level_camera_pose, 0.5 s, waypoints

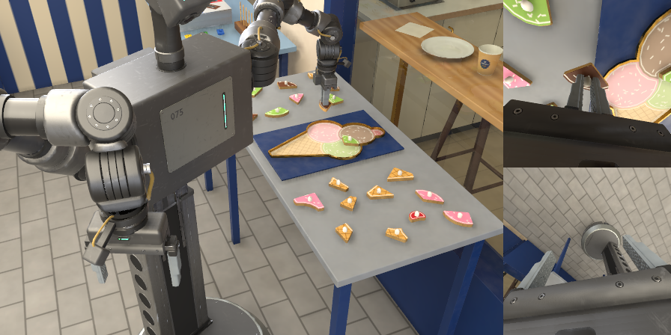R -199 660 584, 0 100 0, -100 0 7, 110. L 244 1018 1736, 0 100 0, 21 0 -98, 13. Base. Camera 1945, -2 61 80, 100 3 0
R450665396500600500400500507110 L561755684500600500521500402013 B500500500

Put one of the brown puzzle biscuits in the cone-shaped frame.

L576756663500600500453500412012
